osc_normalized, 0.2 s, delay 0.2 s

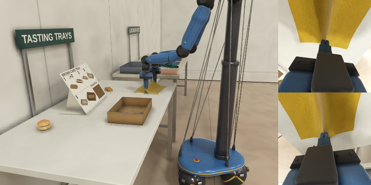R 495 -120 47, 1 0 -100, 99 -10 1, 2. L 518 104 47, 0 0 -100, -99 10 0, 2. Base. Camera 37 1838 531, 29 -92 -28, -96 -29 -2

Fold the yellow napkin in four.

[-0.013, -0.030, 0.143, 0.002, -0.021, -0.199, 0.90, 0.158, -0.078, 0.144, 0.000, -0.015, -0.199, 0.92, 0.000, 0.000, 0.000]
